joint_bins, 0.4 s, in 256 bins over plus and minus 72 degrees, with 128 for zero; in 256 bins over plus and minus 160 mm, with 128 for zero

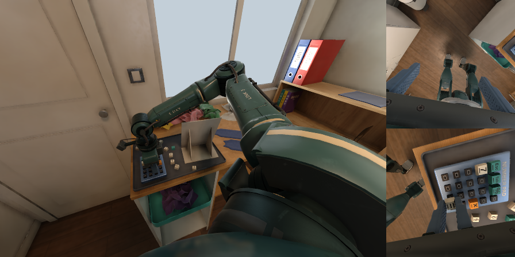R joints 108 45 -123 111 -85 67 -1, 422 -203 66, 0 -1 -100, 89 -46 0, 18. L joints 138 42 -109 106 -53 95 -120, 380 170 335, 0 0 -100, 0 -100 0, 110. Torso joints 455. Base. Head -48 36. Camera 88 -65 498, 54 -60 -59, -74 -67 0

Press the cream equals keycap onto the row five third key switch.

128 128 128 128 127 128 128 34 128 128 128 128 128 128 128 255 128 128 128 128 128 128
